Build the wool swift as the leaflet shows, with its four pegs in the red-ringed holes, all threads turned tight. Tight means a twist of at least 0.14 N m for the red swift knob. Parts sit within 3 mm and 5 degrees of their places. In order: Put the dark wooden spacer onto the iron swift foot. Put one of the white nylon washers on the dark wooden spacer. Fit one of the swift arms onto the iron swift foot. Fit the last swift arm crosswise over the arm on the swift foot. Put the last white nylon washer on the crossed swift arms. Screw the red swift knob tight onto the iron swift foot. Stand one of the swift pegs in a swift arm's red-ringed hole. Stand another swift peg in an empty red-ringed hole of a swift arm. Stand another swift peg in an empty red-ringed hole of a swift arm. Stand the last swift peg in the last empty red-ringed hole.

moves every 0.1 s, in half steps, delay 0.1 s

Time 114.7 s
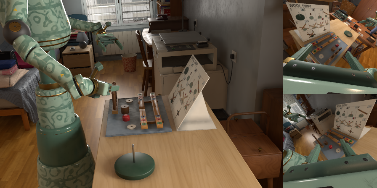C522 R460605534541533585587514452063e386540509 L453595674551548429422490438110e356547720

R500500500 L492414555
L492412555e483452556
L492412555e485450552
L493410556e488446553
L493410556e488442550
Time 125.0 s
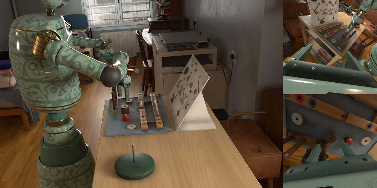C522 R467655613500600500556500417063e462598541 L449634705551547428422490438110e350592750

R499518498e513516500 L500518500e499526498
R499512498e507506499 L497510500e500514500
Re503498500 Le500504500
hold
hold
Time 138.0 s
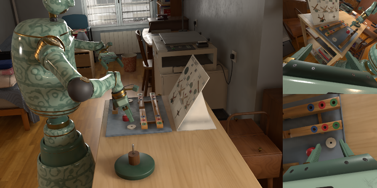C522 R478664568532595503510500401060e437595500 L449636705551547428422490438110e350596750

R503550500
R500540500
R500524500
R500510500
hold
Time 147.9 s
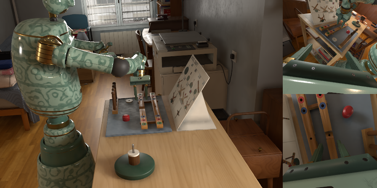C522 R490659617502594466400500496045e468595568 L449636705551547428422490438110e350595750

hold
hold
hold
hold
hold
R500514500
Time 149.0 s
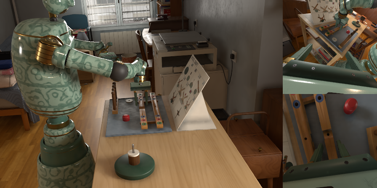C522 R490669617501594466400499497045e465601570 L449636705551547428422490438110e350595750

R500510500
hold
hold
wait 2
R499498498500500500460
R499498498500500500460
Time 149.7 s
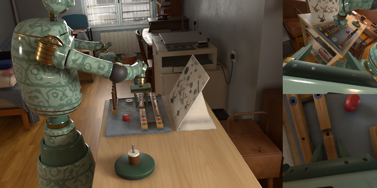C522 R490671617501594466400500496045e465602570 L449636705551547428422490438110e350595750

R500498500500500500471
hold
R500496500
R499482498
R500466490
R502458460
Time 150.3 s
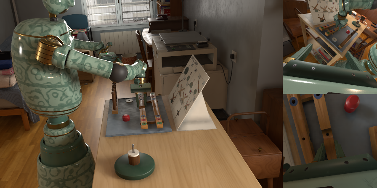C522 R490669617501594466400500497029e465601570 L449636705551547428422490438110e350595750

R503452426
R505454405
R506458397498500501500
R506460394
R506460394e483476404
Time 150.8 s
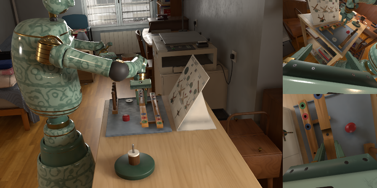C522 R491658598502594467400500496029e468593549 L449636705551547428422490438110e350595750

R503462394498500501500
R503464394
R500466393
R500468393
R496472391
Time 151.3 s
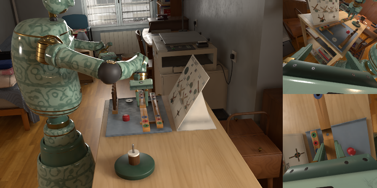C522 R492648570502594467400500496029e461587524 L449636705551547428422490438110e350595750

R494476391
R489480392
R486484391
R485488393
R484490391
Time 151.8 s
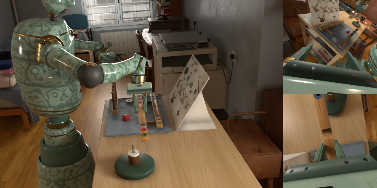C522 R490642541502594466400500496029e445582503 L449636705551547428422490438110e350595750

R482492392
R480494394
R479494392
R480496396500500500500
R483506409
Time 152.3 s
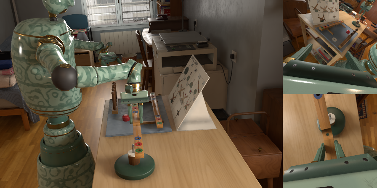C522 R485640512501594466400500496029e425578490 L449636705551547428422490438110e350595750

R487520431
R493526462
R496522485
R498512497
hold
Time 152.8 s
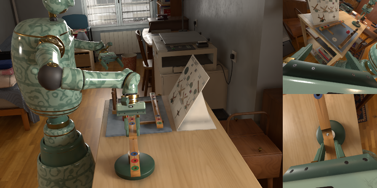C522 R482645496501594466400500495029e417576486 L449636705551547428422490438110e350595750

hold
hold
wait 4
R498504501498500501500
R495508504
R497510502
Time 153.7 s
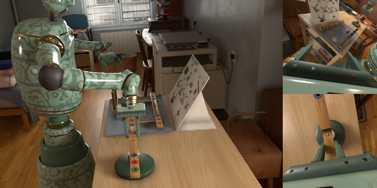C522 R482646497501594466400499495029e417576487 L449636705551547428422490438110e350595750

R498510501
R498510501
R498508501
R499504498
hold
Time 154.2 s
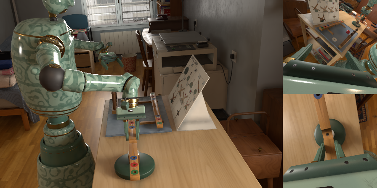C522 R481649497501594466400499495029e418577487 L449636705551547428422490438110e350595750

R500498500
hold
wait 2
R500510500
R498522501
R498530501
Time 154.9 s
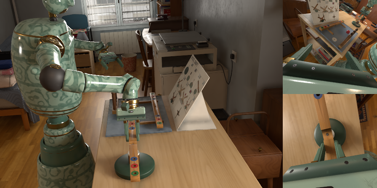C522 R481651497501594466400499495029e418577487 L449636705551547428422490438110e350595750

R500530500
R500524500
R498514501
hold
hold
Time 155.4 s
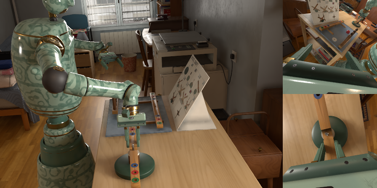C522 R481657497501594465400500495029e420579488 L449636705551547428422490438110e350595750

R499502498500500500516
hold
hold
hold
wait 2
R498482501
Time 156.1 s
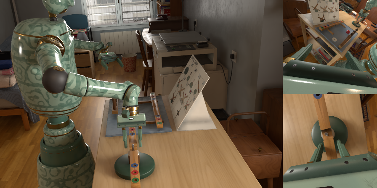C522 R481657497501594465400500495045e420579488 L449636705551547428422490438110e350595750

R499464506
R505448526
R512440554
R518458582
R523480598501500502500
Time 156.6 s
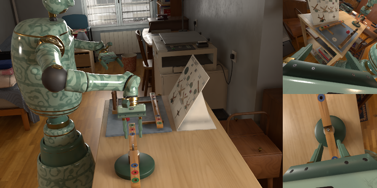C522 R483647503501594466400500495045e421578488 L449636705551547428422490438110e350595750

R524492606
R522494607
R522494607502500499500
R522496607
R522500607
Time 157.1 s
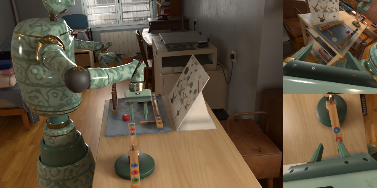C522 R490644533501594467400500496045e442584501 L449636705551547428422490438110e350595750

R522504607
R521506605
R524508606502500499500
R523512604
R523516604
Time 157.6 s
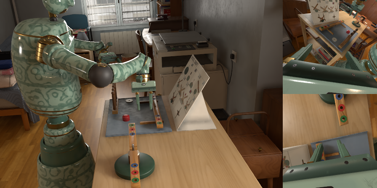C522 R496646562501594467400500496045e459587522 L449636705551547428422490438110e350595750

R521520605503498500500
R521522605504498499500
R521524602
R521528602
R521528602
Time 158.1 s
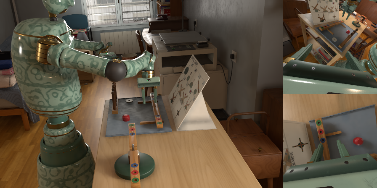C522 R502651588501595468400499495045e467591542 L449636705551547428422490438110e350595750

R522528600503500498500
R520524591
R518520575
R512514551
R506510531
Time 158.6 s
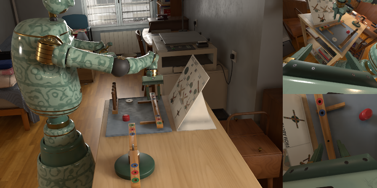C522 R508658613501595469400500496045e468595570 L449636705551547428422490438110e350595750

R504504512
hold
hold
hold
hold
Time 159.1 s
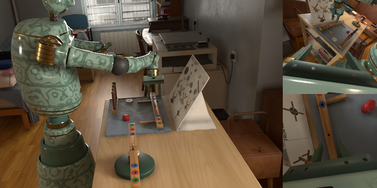C522 R509659617502595469400500495045e467595575 L449636705551547428422490438110e350595750

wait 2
R500514503
R500530503
R500542503500502500500
R500546503
R500536503
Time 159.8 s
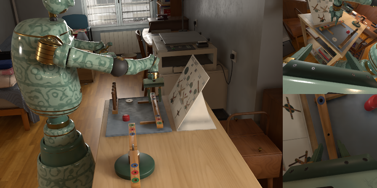C522 R509666617501595469400500496045e464599579 L449636705551547428422490438110e350595750

R500522500
R500508500
R499502498
hold
hold
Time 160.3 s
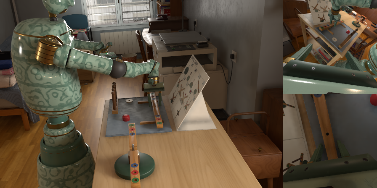C522 R509671618501595469400500496045e464600580 L449636705551547428422490438110e350595750

R500498500500500500460
R500498500500500500460
R498500501500500500460
R498500501500500500490
R497496500500500500490
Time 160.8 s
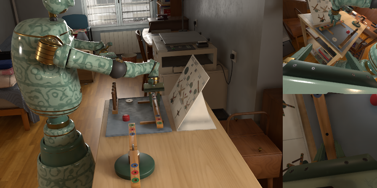C522 R509671618501595469400500496029e464600580 L449636705551547428422490438110e350595750

R499482498500500500490
R500466490500496500500
R491456459500486500500
R481454426500476500500
R475458403500470503500
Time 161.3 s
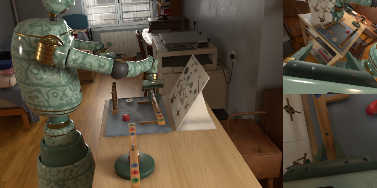C522 R507663612504595470401501489029e466599572 L449636705551547428422490438110e350595750

R473462394500466503500
R473464397498464501500
R473464397498464501500
R475466396498466501500
R475468396498466501500
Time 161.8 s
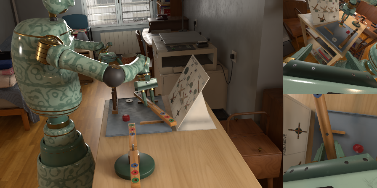C522 R500653582515595474411501455029e462594531 L449636705551547428422490438110e350595750

R473468397498466501500
R472470395498466501500
R472474392498464501500
R473476394498464501500
R472478395497464500500
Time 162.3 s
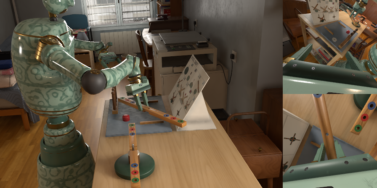C522 R493646557522595479429501430029e448590509 L449636705551547428422490438110e350595750

R472480395499464498500
R470484394500464500500
R472488395500466500500
R472490395497466500500
R472492395497464500500
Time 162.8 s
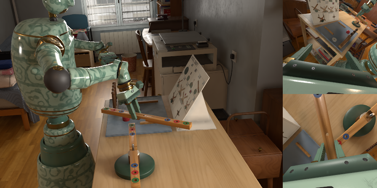C522 R485642529528595487456501410029e421579488 L449636705551547428422490438110e350595750

R472492395500464500500
R472494395500464500500
R472494395499464498500e422456495
R471496398499466498500
R477508412500470500500
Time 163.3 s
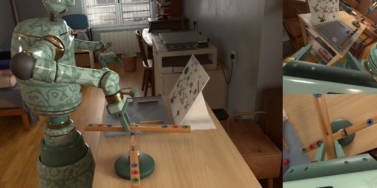C522 R478640501531595497489500401029e398564483 L449636705551547428422490438110e350595750

R482520431500476500500
R489526460499486498500
R493524485497494500500
R497514500
hold
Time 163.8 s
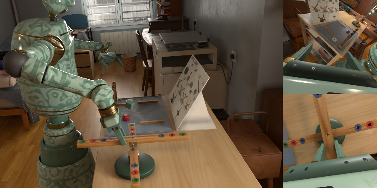C522 R474646488531595501504500400029e392561483 L449636705551547428422490438110e350595750

hold
hold
R500498500502498499500
hold
hold
hold
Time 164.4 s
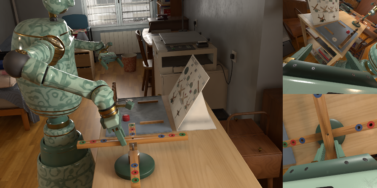C522 R474646488531595502505500400029e392561483 L449636705551547428422490438110e350595750

R500502500
R499506498501498502500
R499510498
R500512500
R500514500
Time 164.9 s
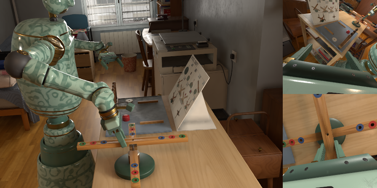C522 R474648488530595503506501400029e393562483 L449636705551547428422490438110e350595750

R500514500
R498514501
R498510501
R498510501
R502502499
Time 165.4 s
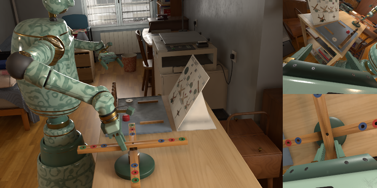C522 R474651488530595502506501400030e395563483 L449636705551547428422490438110e350595750

hold
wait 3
R498498501
R497500500
R497508500
R498514501
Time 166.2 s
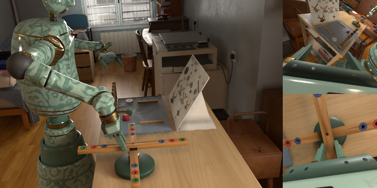C522 R474652488530595502506501400029e395563483 L449636705551547428422490438110e350595750

R498512504
R498506504
R499502498
R499502493
R499502498
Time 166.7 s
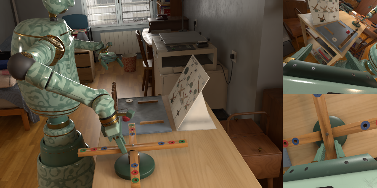C522 R474654488531595502505501400029e396564483 L449636705551547428422490438110e350595750

R499502506
R498502501
R498502494
R499504498
R499504506
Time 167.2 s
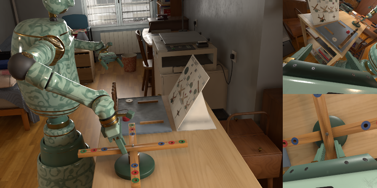C522 R474655488531595503506501400029e396564483 L449636705551547428422490438110e350595750

R500506503
R499506496
R500508497
R501508502
R501508502
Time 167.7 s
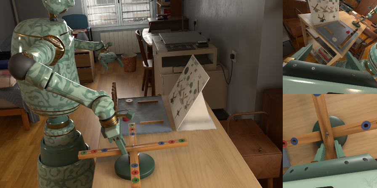C522 R474656488530595502506501400030e397565483 L449636705551547428422490438110e350595750

R500504500
hold
hold
hold
R500500500500500500516
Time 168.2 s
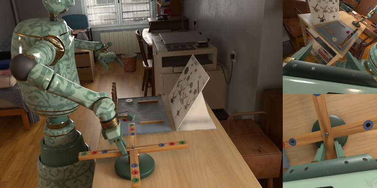C522 R474657488530595502506501400029e397565483 L449636705551547428422490438110e350595750

hold
hold
hold
hold
hold
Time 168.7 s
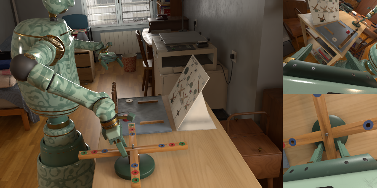C522 R474657488530595502506501400045e397565483 L449636705551547428422490438110e350595750

R500484500
R500462503
R500434513500496500500
R501418527500492500500e468482502
R505428555500486500500e480494500
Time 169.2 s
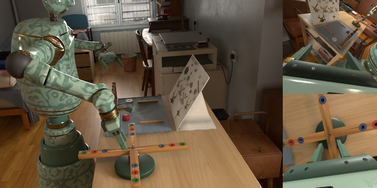C522 R474647490531595503507501400045e394562483 L449636705551547428422490438110e350595750

R507450583502478499504
R509476602502472499500
R509500609502470499504
R509510612502470499500
R509512612502470499500
